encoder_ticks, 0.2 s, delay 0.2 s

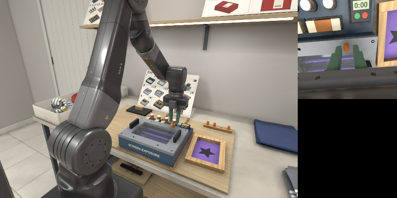R joints 4 35 94 0 51 -4, 508 -95 923, 0 0 -100, -1 -100 0, 23. Torso joints 449. Base. Camera -158 -326 1286, 82 46 -34, 49 -87 0
2092,2442,3118,2051,2632,2006,23,449,0,0,2048

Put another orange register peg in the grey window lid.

2138,2505,2985,2051,2703,1961,23,449,0,0,2048
